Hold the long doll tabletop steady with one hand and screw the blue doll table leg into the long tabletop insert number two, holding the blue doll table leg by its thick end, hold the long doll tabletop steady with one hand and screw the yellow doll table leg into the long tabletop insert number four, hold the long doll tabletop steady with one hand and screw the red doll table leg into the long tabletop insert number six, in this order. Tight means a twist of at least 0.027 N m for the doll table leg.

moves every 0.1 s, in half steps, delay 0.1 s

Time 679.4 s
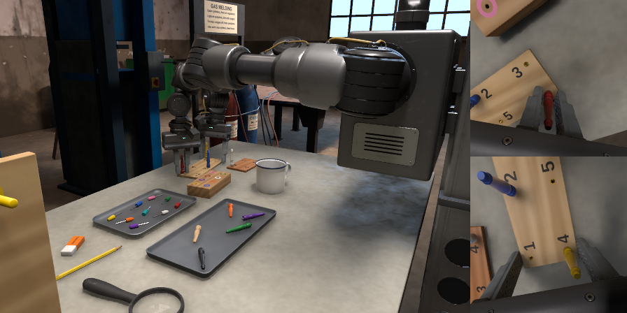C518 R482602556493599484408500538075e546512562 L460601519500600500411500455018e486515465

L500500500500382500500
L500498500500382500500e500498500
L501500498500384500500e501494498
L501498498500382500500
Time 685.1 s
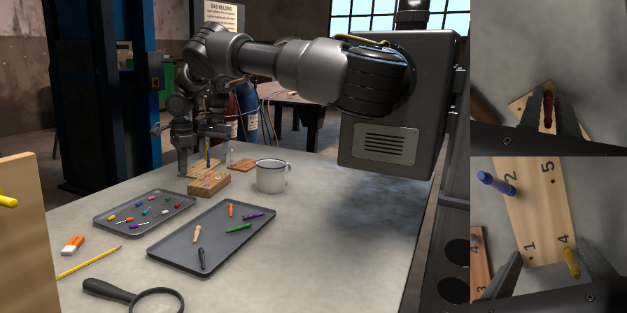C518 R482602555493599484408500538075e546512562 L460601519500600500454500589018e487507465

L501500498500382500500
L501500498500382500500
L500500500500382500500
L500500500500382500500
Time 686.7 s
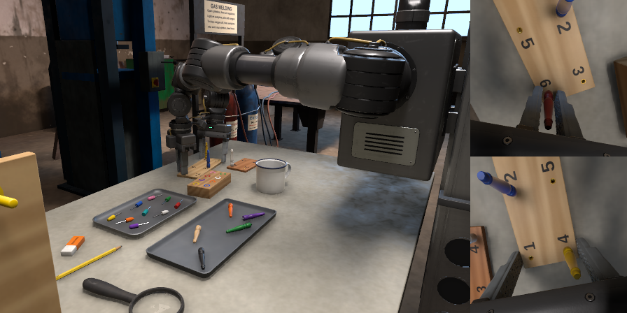C518 R482602555494599484408500538075e546512562 L460601518500600500570500429018e485515465

L502498501501384498500e503500499
L500498500501380498500e500504500
L500500500500380500500e499500502
L500500500500382500500e500498500
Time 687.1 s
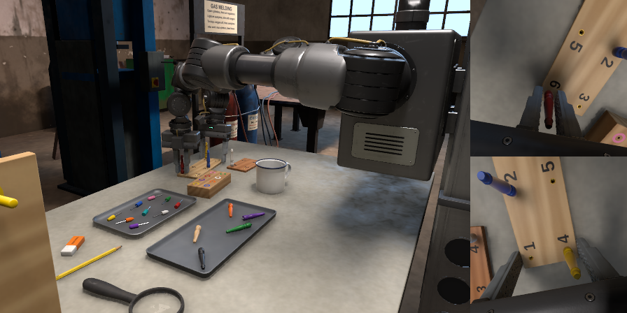C518 R482602556494599484408500538075e546512562 L460601519500600500600500504018e485515465

L500498500500384500500e500496500
L500498500500382500500e499500502
L502500501500388500500
L502500501501428498500
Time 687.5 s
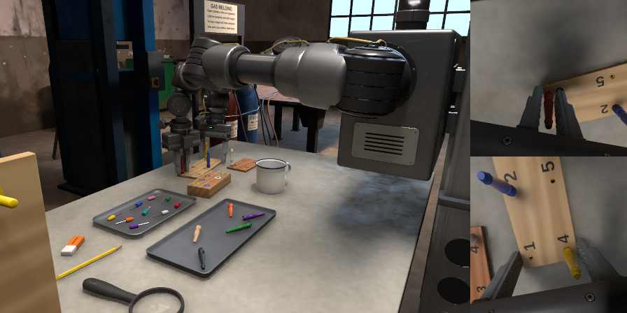C518 R482602556494599484408500538075e546512562 L460600519500600500565500576018e486516465

L501500498500472500500
hold
L500500500500500500491
hold
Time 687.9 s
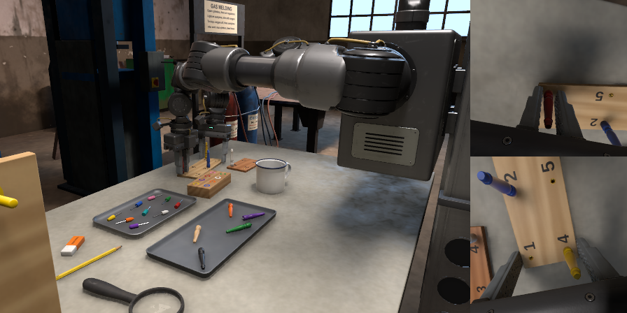C518 R482602556494599484408500538075e546512562 L460600519500600500555500583014e485516465

hold
hold
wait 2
L500500500500546500500
L500500500500592500500e501474498
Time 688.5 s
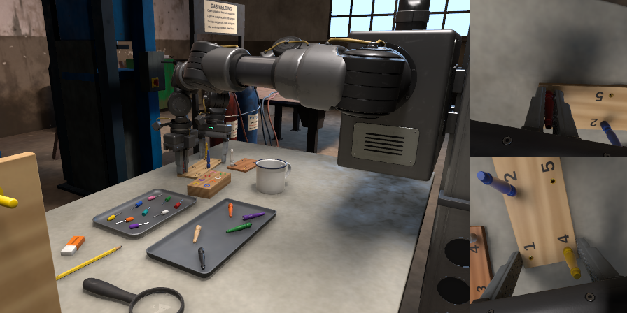C518 R482602556494599484408500538075e546512562 L460600519500600500555500583011e486517465

L500500500500618500500
L503500499500618500500
L500500500500618500500
L500500500500618500500
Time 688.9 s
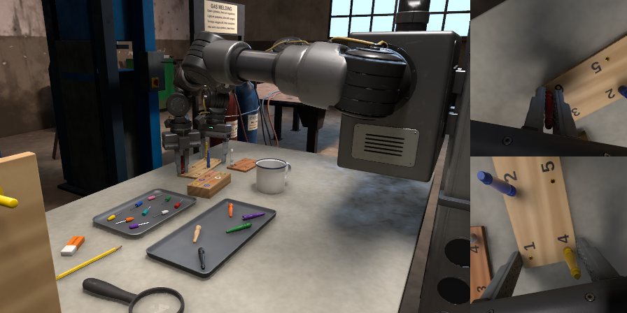C518 R482602556494599484408500538075e546512562 L460600519500600500597500526011e486511465

L500500500500616500500e498492499
L500500500500616500500e496502499
L500500500500616500500e496504499
L500500500499618502500e498502499
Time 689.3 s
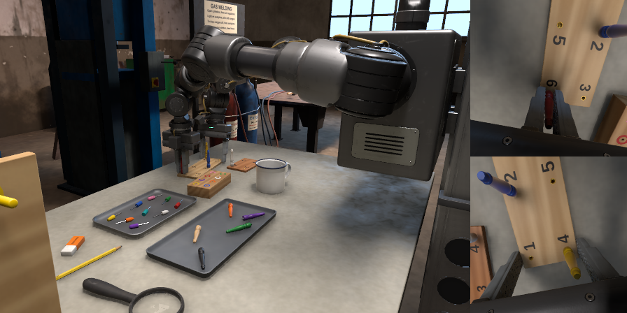C518 R482602556494599484408500538075e546512562 L460600519500600500578500437011e486509465

L500500500502618501500e499502497
L500500500500618500500e500498500
L500500500500618500500e498500499
L500500500500620500500e498498499
